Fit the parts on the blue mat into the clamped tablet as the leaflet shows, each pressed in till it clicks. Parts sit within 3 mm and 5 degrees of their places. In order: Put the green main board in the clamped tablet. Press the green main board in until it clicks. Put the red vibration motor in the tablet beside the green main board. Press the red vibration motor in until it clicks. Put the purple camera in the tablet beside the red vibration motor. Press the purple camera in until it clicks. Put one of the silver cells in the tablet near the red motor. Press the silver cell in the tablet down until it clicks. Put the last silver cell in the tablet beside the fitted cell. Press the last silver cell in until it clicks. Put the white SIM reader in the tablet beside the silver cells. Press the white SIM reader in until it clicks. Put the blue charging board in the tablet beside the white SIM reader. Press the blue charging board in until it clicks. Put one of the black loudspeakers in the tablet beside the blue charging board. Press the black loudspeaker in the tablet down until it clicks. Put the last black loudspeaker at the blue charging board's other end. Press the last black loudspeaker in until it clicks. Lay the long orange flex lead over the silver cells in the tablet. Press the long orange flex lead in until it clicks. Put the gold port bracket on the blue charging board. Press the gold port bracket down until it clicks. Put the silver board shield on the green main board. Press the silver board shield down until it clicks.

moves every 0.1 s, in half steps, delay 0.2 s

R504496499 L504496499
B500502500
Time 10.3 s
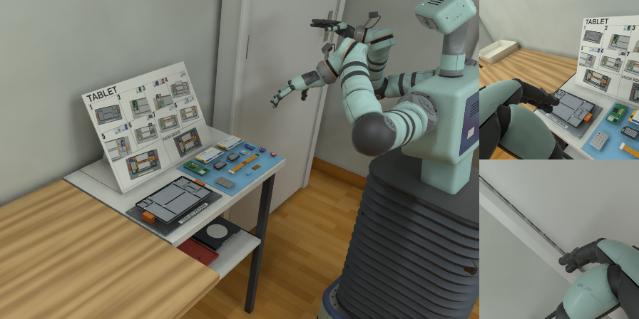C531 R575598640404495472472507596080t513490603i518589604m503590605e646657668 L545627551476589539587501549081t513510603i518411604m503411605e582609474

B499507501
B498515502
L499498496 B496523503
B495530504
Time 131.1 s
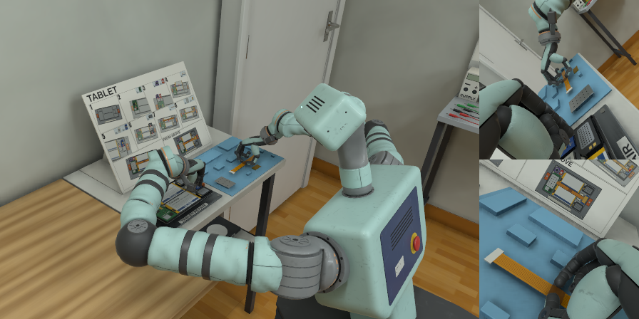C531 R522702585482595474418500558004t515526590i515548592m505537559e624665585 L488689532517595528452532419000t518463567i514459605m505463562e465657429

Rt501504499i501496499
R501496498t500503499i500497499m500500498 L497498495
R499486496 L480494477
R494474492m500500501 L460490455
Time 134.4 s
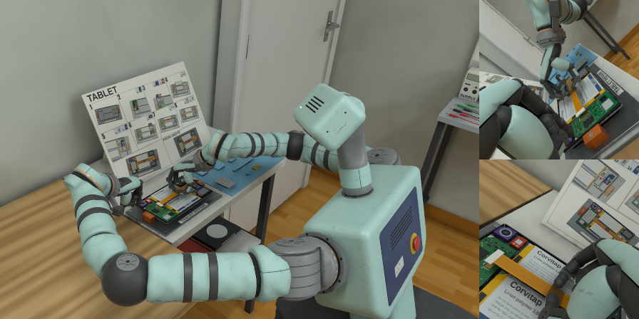C531 R473695527482595474418501558004t515526591i515548592m505537553e560671567 L451683495517595528452532419000t518463567i514459605m505463562e466653402

R502510501496500501500
R502506501
R503502499497500501500
R503498499
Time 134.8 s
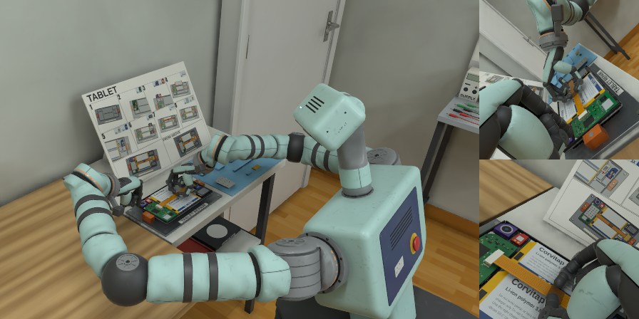C531 R473697527482594472418502558004t515526591i515548592m505537553e560672567 L451683495517595528452532419000t518463567i514459605m505463562e466653402

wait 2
Rt500503499i500497499
R504494501t500501500i500499500
R504492501t500499500i500501500
R504488501500498500500t500498500i500502500
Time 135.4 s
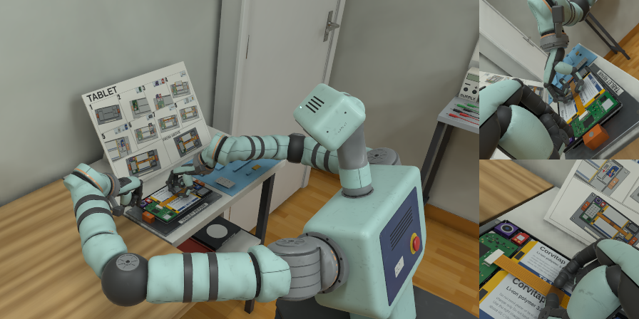C531 R473698527482594471418502558004t515526591i515548592m505537553e561673567 L451683495517595528452532419000t518463567i514459605m505463562e466653402

R512476508502494501500t500497500i500503500
R522466518502486501500i499505500m500499503 L507498504
R534468530502476501500t500501499m500500505 L522498528
R546474540504468501500i500503499m500500506 L541500555
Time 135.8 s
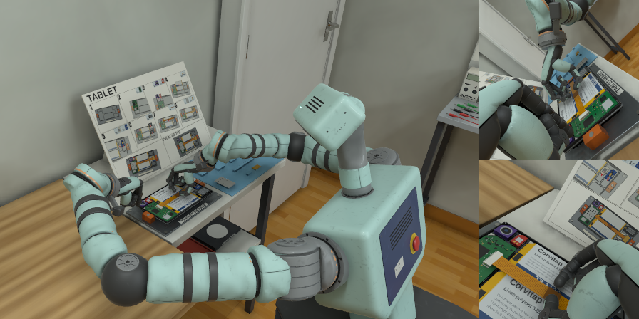C531 R473695528482594471417502556006t515524591i515549592m505537553e561672569 L451683495517595528452532419000t518463567i514459605m505463562e466653402

R550480546504464501500m500500505 L554504574
R550486546504464501500m500500504e556510529 L560508582
R550488546504464499500m500500503 L561512585
R552490546504464499500 L560516582
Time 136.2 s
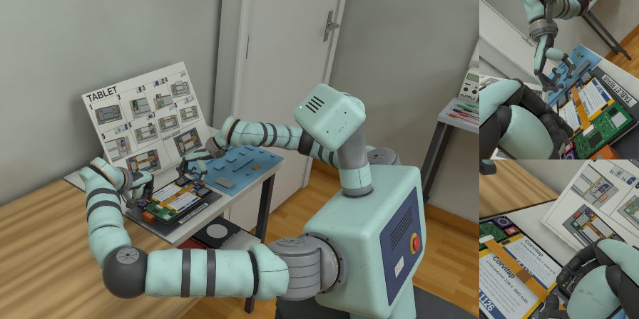C531 R482690536488595470407500536007t515525591i515554592m505537559e572670576 L458684506517595527452532419000t518463567i514459605m505463562e465655409

R552490546504464501500 L548522566
R550492546504462501500m500500501 L535526547
R549494543504462499500 L520526523
R551494544504464499500 L507524504
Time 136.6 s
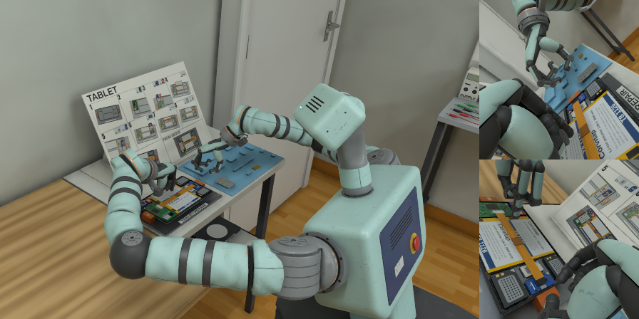C531 R494688547495596471400498509007t515525590i515554591m505537562e585671582 L470689523517595527452532419000t518463567i514459605m505463562e464657422

R551494544504464501500 L501520498
R551496544506464502500 L501514498
R551498544506464500500 L501514498
R549500543504464499500 L501520498
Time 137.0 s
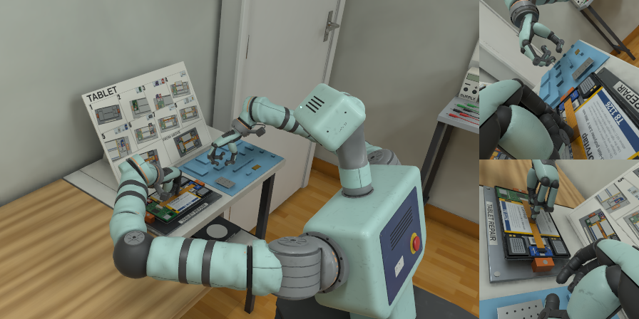C531 R506687558503597474403497478007t515525590i515554591m505537562e597670585 L472695527517595528452532419000t518463567i514460605m505463562e465661425

R548504545504462499500e512504502 L501524498i500501500
R548504547504462499500e510504501 L503528499
R548506547504464499500 L502528501
R546506546506464500500 L502524501i500501500
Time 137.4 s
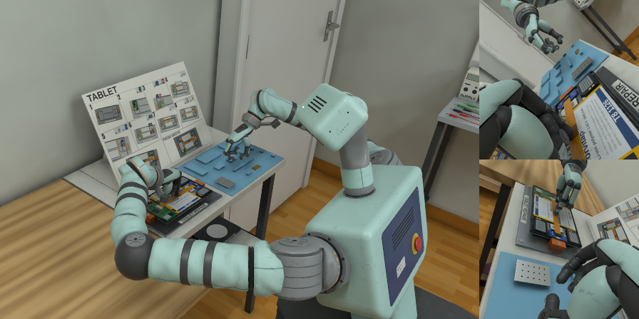C531 R516688567508597479411497454007t515525590i515554591m505537562e601670585 L472695526517594529452533419000t518463567i514459605m505463562e465662425

R545510544506464500500 L502508501
R543514541504466499500 L502490501
R534514530504474499500 L498472493i500502499
R524512516504484499500 L494456486
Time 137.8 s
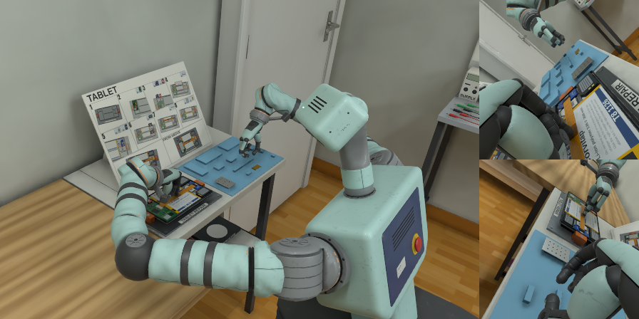C531 R527690577512598485427498432007t515525590i515554591m505537562e604669586 L472695526517594528452533419000t518463567i514459605m505463562e465662425

R514506502503492499500 L498464487i500499500
R505500497 Li500499500
Li500501500
hold
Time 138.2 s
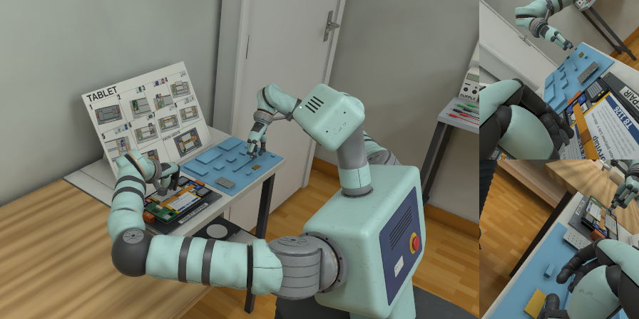C531 R532693582514598489437500422007t515525590i515554591m505537562e606669586 L471689525516595528452532419000t518463567i515461604m505463562e465658424

Li500501500
Li500499500
R501496496 L501496496
R500498494 L500498494
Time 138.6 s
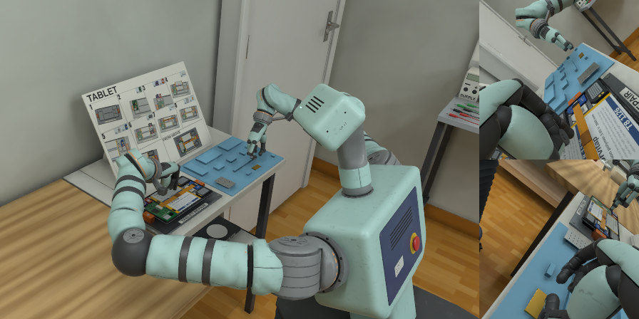C531 R532694582514598489437500422007t515525590i515554591m505537562e606669586 L471689525517595528452532419000t518463567i515461604m505463562e465658424

hold
hold
Li500499501
hold
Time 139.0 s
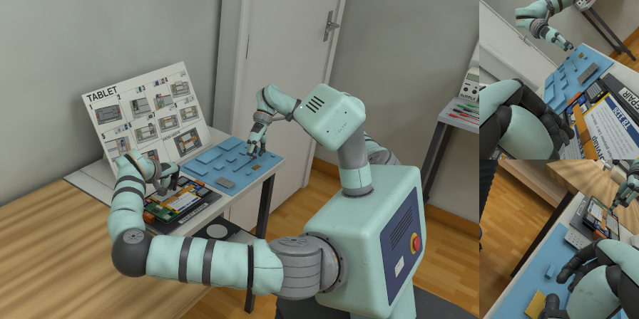C531 R532694582514598489437500422007t515525590i515554591m505537562e606669586 L471689525517595528452532419000t518463567i515462604m505463562e465658423

Rt500500501i499501502
Rt500494507i498508509 Li499499500
Rt499481513i497521513
Rt500471512i498529510
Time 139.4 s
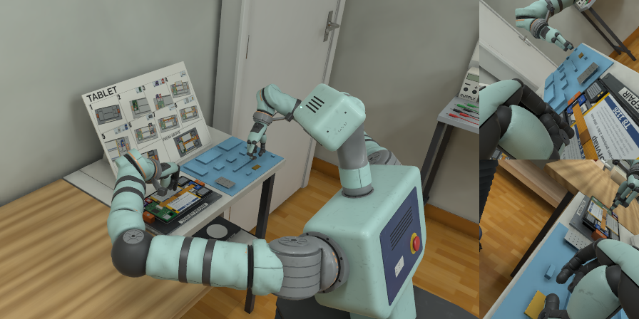C531 R532694582514598489437500422010t515524592i514556595m505537562e606669586 L471689525517595528452532419000t518463567i515461604m505463562e465658423

Rt499471506i500525503 Li500501500
Ri501514499
Rt499491499 Li500500501
Rt499497499
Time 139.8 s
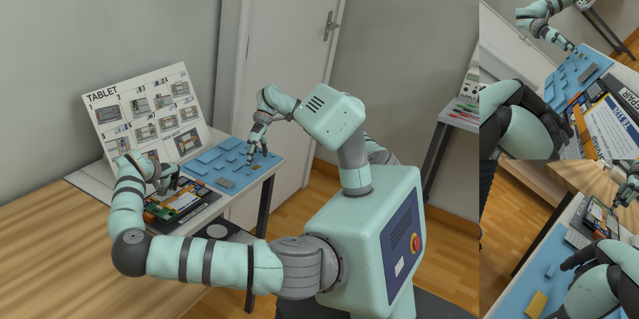C531 R532694582514598489437500422054t514495605i512586605m505537562e606669586 L471689525517595528452532419000t518463567i515460604m505463562e465658423

hold
Rt499506501i500495501
Rt500511501i500490501
Rt500515501i500489501
Rt500513500i500488500
Rt500512500i500487500
